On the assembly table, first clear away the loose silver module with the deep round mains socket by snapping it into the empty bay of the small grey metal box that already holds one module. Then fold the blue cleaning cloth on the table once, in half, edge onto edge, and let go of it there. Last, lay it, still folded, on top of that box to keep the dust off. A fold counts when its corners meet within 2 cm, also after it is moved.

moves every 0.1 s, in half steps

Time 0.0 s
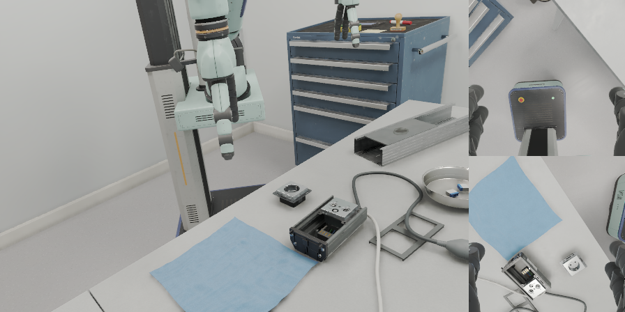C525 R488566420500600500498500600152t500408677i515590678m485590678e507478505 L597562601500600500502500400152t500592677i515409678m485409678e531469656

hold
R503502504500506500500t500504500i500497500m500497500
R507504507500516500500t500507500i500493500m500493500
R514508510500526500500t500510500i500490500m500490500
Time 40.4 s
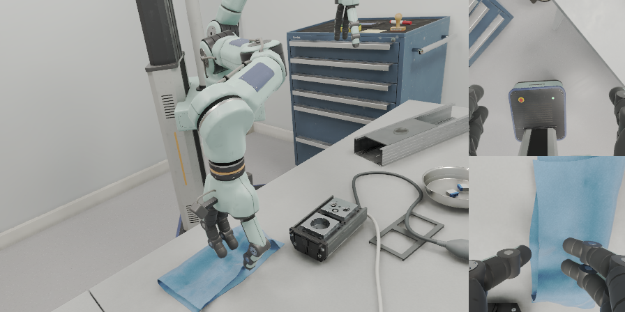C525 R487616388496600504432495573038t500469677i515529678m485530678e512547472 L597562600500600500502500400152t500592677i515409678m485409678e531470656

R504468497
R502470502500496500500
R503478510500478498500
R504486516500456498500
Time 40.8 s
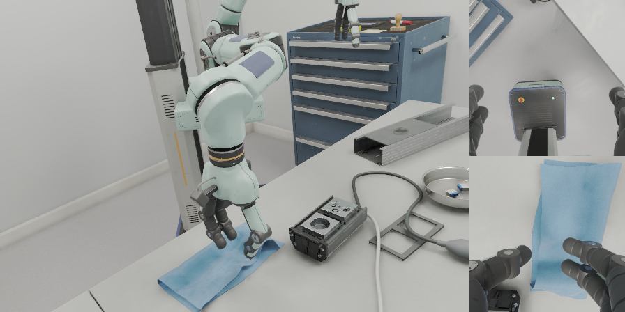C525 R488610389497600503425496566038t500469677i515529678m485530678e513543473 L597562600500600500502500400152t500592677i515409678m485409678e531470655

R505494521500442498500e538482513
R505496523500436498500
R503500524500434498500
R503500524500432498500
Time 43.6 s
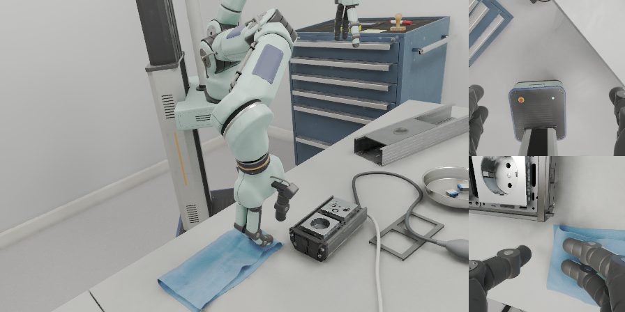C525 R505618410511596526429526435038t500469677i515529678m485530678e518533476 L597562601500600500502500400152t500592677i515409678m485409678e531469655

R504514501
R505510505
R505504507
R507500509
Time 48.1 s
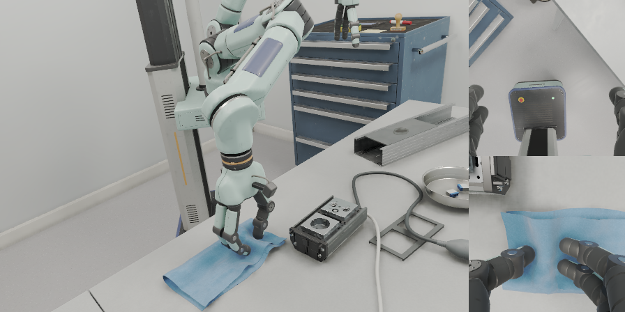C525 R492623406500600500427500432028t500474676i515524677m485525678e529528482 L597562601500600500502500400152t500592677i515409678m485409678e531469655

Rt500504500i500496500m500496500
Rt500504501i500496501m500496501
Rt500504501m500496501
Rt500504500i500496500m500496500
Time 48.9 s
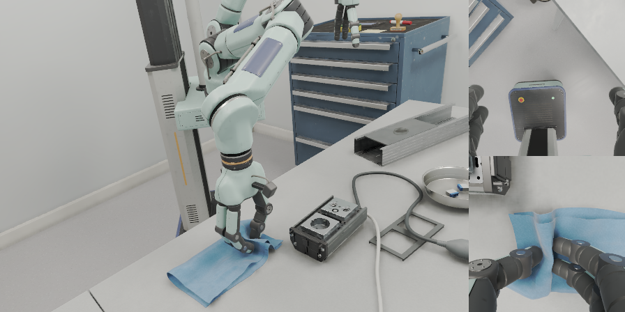C525 R492623406501600501427501432008t500484677i515515678m485515678e529528482 L597562601500600500502500400152t500592677i515409678m485409678e531469655

Rt500505500i500495500m500495500
Rt500505500m500495500
Rt500505500i500495500m500495500
Rt500505500i500495500m500495500
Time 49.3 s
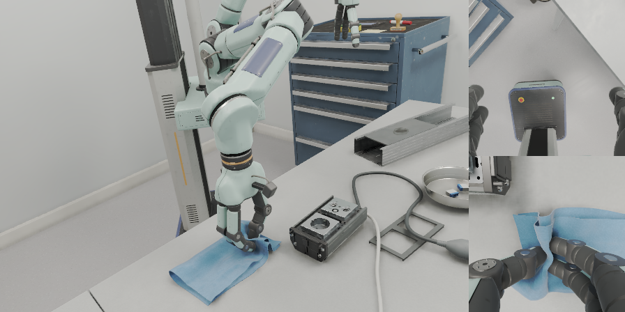C525 R492623406501600501427501432000t500489677i515510678m485510678e529528482 L597562601500600500502500400152t500592677i515409678m485409678e531469655

Rt500499500i500495500m500495500
Ri500495500m500494500
Ri500494499m500498499
Rt500505499i500498499m500497499
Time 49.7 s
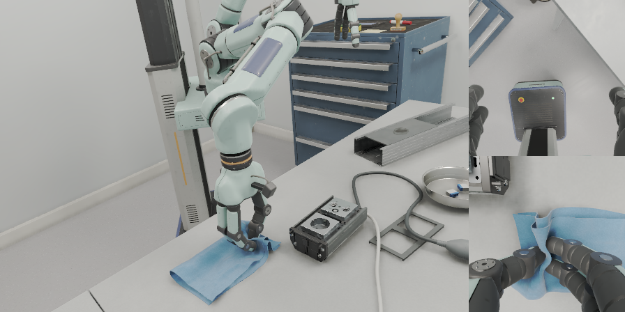C525 R492622406500600500427500432000t500487677i515507679m485507679e529528482 L597562601500600500502500400152t500592677i515409678m485409678e531469655

Rt500509497i500496497m500495497
R501510504500500500500t500512495i500494496m500492496
R500510502
Rt500511496m500492497
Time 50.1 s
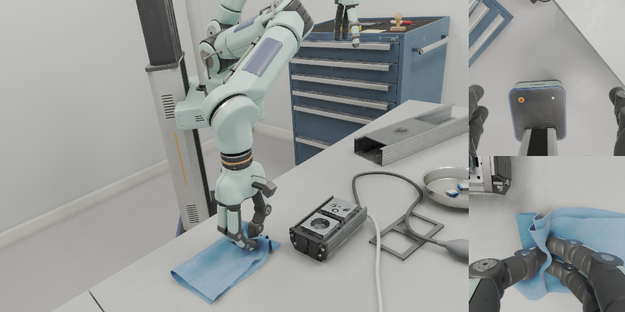C525 R492623406501600500427501432000t500489676i515508678m485508678e529527482 L597562601500600500502500400152t500592677i515409678m485409678e531469655

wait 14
R498500500
R498492500
R500480500
R502468502i500492497
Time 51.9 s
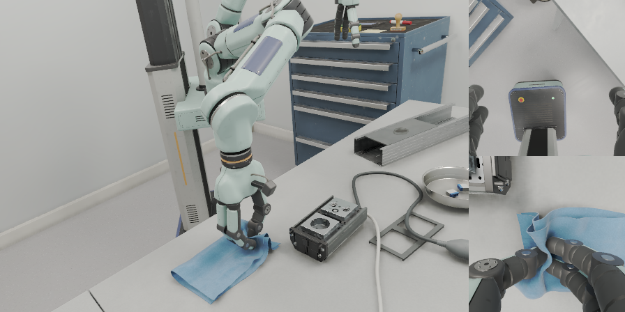C525 R492621406500600500427501432000t500490677i515508678m485508678e529526483 L597562600500600500502500400152t500592677i515409678m485409678e531469655

R503460504
R505460505e506478511
R512456510e510476515
R516452514e513470518
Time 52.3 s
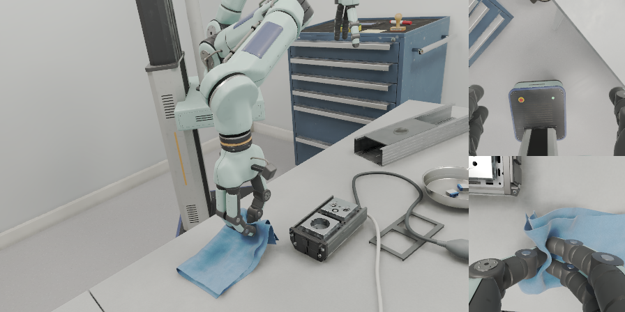C525 R493613407500600500427500432000t500490677i515508678m485508678e530521485 L597562600500600500502500400152t500592677i515409678m485409678e531469655

R514456514
R510466511
R507482505
hold
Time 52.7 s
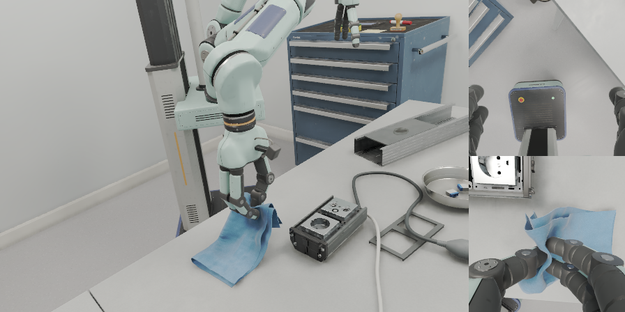C525 R496605410500600500427500432000t500490677i515508678m485508678e532516488 L597562601500600500502500400152t500592677i515409678m485409678e531469655

hold
hold
hold
R503482495502500498500
R504462489
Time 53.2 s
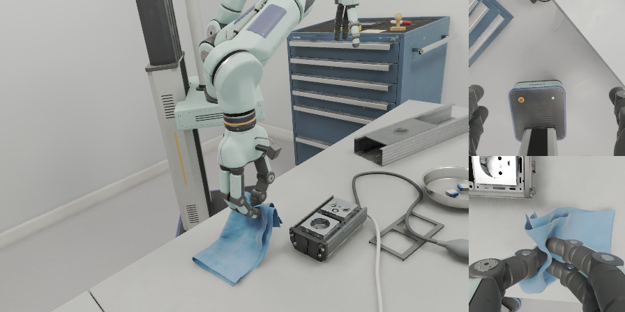C525 R496604409501600501427501432000t500490677i515508678m485508678e531515488 L597562600500600500502500400152t500592677i515409678m485409678e531469655

R506442485502498498500
R510434482503498495500
R515430476505498495500
R516432471503498495500
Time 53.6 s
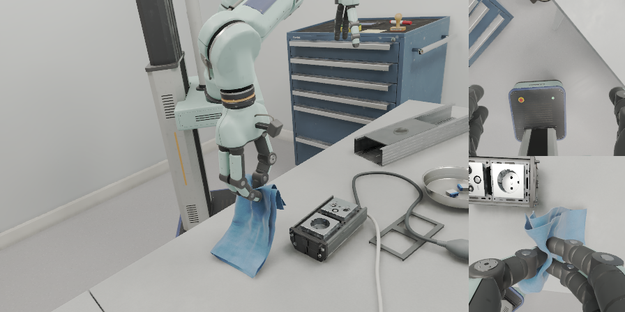C525 R498591405503600503427504431000t500490677i515508678m485508678e525511487 L597562601500600500502500400152t500592677i515409678m485409678e531469655

R521442467501498494500e467506483
R529452461497498492500
R534466455493500493500
R537474452489500494500
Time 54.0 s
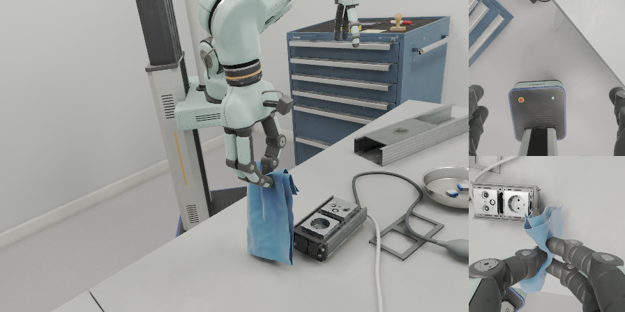C525 R504581397507600502428506430000t500490677i515508678m485508678e519513483 L597562600500600500502500400152t500592677i515409678m485409678e531469656

R537484452487500492500
R539488452489500492500
R534492457491500493500
R525494466491500495500
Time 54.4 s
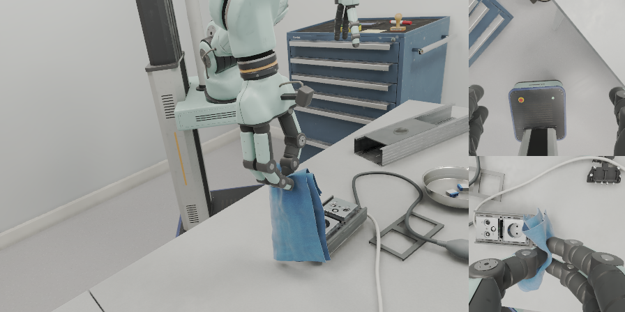C525 R512578387512599495429505430000t500490677i515508678m485508678e514517479 L597562600500600500502500400152t500592677i515409678m485409678e531469656

R514496482
hold
R502500500
hold
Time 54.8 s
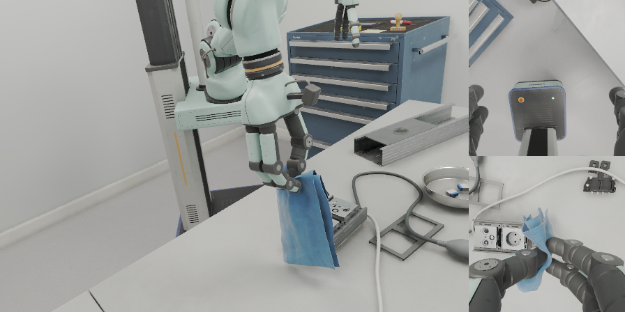C525 R514577385513599492429504430000t500490677i515508678m485508678e513518479 L597562600500600500502500400152t500592677i515409678m485409678e531469655

hold
hold
hold
hold
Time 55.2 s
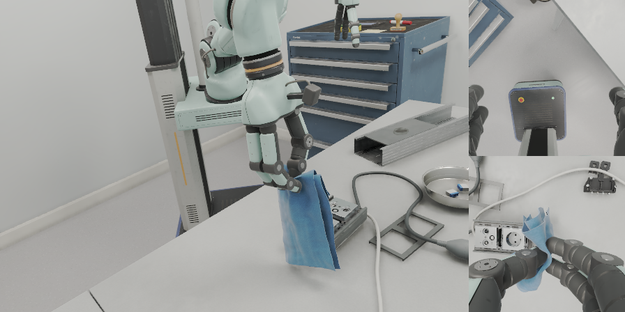C525 R514577385513599492429504430000t500490677i515508678m485508678e513518479 L597562601500600500502500400152t500592677i515409678m485409678e531469655

hold
hold
hold
hold
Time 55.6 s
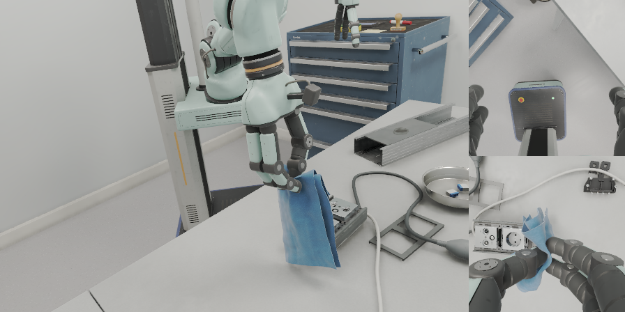C525 R514577385513599492429504430000t500490677i515508678m485508678e513518479 L597562601500600500502500400152t500592677i515409678m485409678e531469655

hold
hold
hold
hold
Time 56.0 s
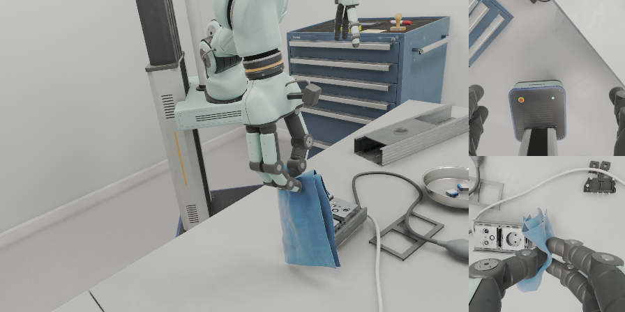C525 R514577385513599492429504430000t500490677i515508678m485508678e513518479 L597562601500600500502500400152t500592677i515409678m485409678e531469655

hold
hold
hold
R501500508504502499500
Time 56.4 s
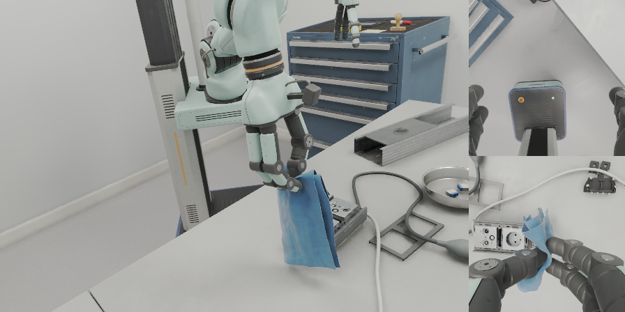C525 R514577385513599492429504430000t500490677i515508678m485508678e513518479 L597562601500600500502500400152t500592677i515409678m485409678e531469655

R503502518508504497500
R504504526512506496500
R505506532516508496500
R509510535518508495500
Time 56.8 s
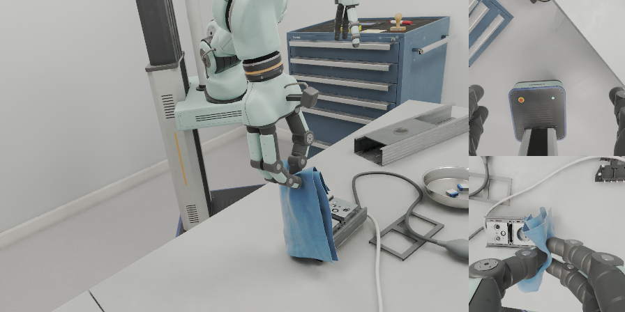C525 R515579391515599500426512434000t500490677i515508678m485508678e513518479 L597562601500600500502500400152t500592677i515409678m485409678e531469655

R515514536519508493500
R528520536521506489500
R538526537522504485500
R544530538522504483500
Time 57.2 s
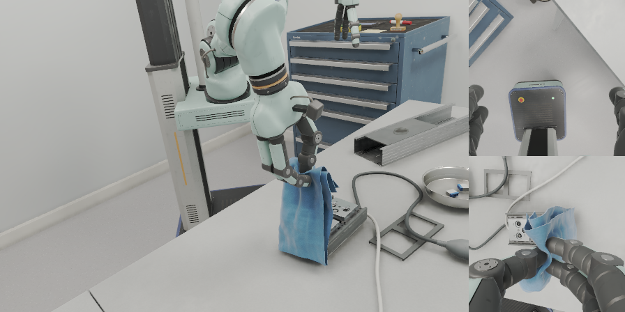C525 R522583399524596514425527440000t500490677i515508678m485508678e513520478 L597562600500600500502500400152t500592677i515409678m485409678e531469655

R546530538521504481500
R546532536521504481500
R543536532519504481500
R541538530516502484500e511524494
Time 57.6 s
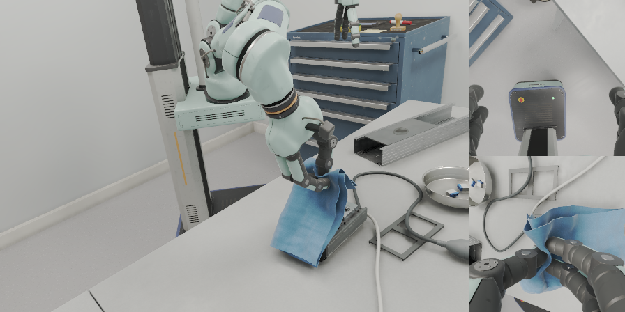C525 R530589406535590525427543447000t500490677i515508678m485508678e514524477 L597562601500600500502500400152t500592677i515409678m485409678e531469655

R539536529512500486500e518522499
R536536525510500486500
R536540523510500486500
R536542523510500486500
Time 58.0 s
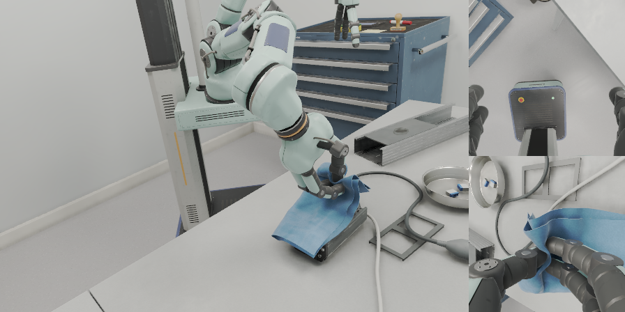C525 R539598412545583533433556451000t500490677i515507678m485508678e517528477 L597562600500600500502500400152t500592677i515409678m485409678e531469656

R534542523508500489500
R527534518498500502500
R520524511488500516500
R518516510480500527500
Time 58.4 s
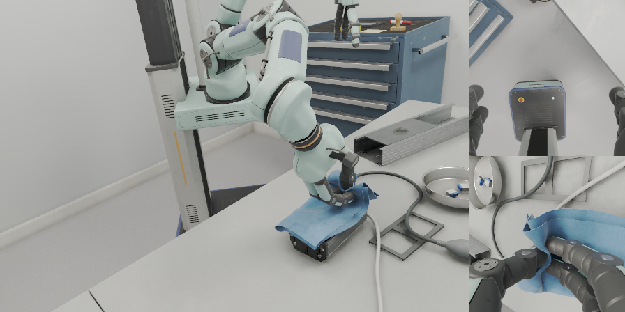C525 R544605415542586531431552450000t500490677i515507678m485508678e524529479 L597562601500600500502500400152t500592677i515409678m485409678e531469655

R513514508476500532500
R511510508476500532500
R509508507478500531500e579490557
R507506505480500529500
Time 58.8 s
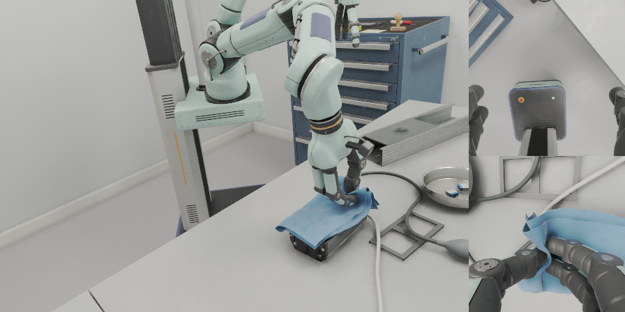C525 R546608416522596516422527444000t500490677i515507678m485508678e540524491 L597562601500600500502500400152t500592677i515409678m485409678e531469655

R507504503485500522500
R503502504492500513500
hold
R500500500
